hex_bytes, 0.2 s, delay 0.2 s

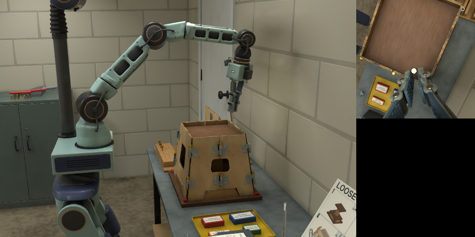R 218 358 1577, -15 98 9, 68 4 73, 11. Base. Camera 742, 0 25 97, 100 2 0

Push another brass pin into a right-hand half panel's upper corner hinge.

6958409717E5822756FFF800800800
